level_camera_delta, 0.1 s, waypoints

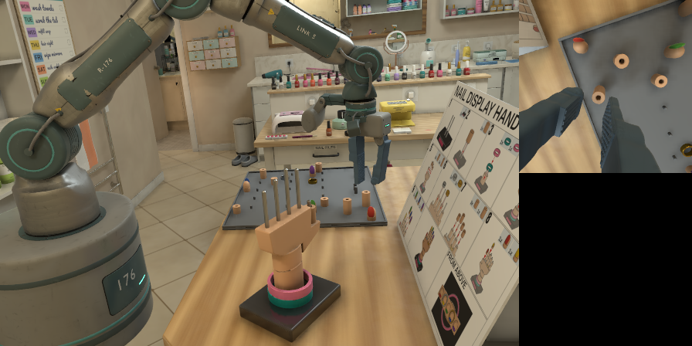R 199 339 889, 0 100 0, -75 0 66, 28. Camera 1291, -3 33 95, 100 10 0

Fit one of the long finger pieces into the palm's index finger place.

R500544499
